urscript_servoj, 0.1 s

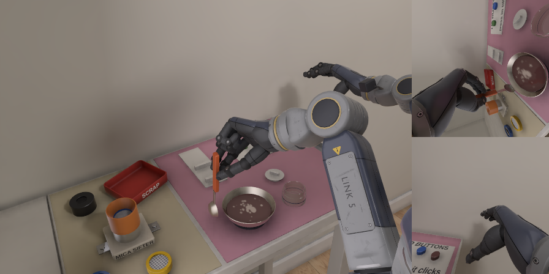R joints -73 10 104 108 42 -38 -24, 540 -309 937, 72 19 -67, 67 -41 61, 96, tips 15 -12 123, 21 106 124, 4 106 125, -13 107 122, -28 104 102. L joints -45 14 8 114 -45 -84 -24, 470 110 956, 39 66 -64, -87 50 0, 7, tips 14 -35 124, 23 -55 125, 7 -59 125, -10 -43 56, -22 -42 51. Torso joints 576. Base. Camera 87 460 1358, 65 -54 -53, -67 -73 -7
servoj([-1.2672, 0.1725, 1.8230, 1.8827, 0.7269, -0.6600, -0.4252]) # right
rq_move(0) # right
set_thumb([0.015, -0.012, 0.123]) # right
set_index([0.021, 0.106, 0.124]) # right
set_middle([0.004, 0.106, 0.125]) # right
set_ring([-0.013, 0.107, 0.122]) # right
set_little([-0.028, 0.104, 0.102]) # right
servoj([-0.7912, 0.2382, 0.1322, 1.9959, -0.7899, -1.4632, -0.4274]) # left
rq_move(237) # left
set_thumb([0.014, -0.035, 0.124]) # left
set_index([0.023, -0.055, 0.125]) # left
set_middle([0.007, -0.059, 0.125]) # left
set_ring([-0.010, -0.043, 0.056]) # left
set_little([-0.022, -0.042, 0.051]) # left
set_torso([0.576])
set_base([0.000, 0.000, 0.0000])

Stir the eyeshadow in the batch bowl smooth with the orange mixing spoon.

servoj([-0.7898, 0.2528, 0.1317, 1.9989, -0.7895, -1.4754, -0.4416]) # left
rq_move(255) # left
set_thumb([0.014, -0.049, 0.119]) # left
set_index([0.022, -0.051, 0.123]) # left
set_middle([0.006, -0.049, 0.120]) # left
set_ring([-0.011, -0.043, 0.056]) # left
set_little([-0.021, -0.041, 0.051]) # left
set_base([0.000, 0.000, -0.0002])
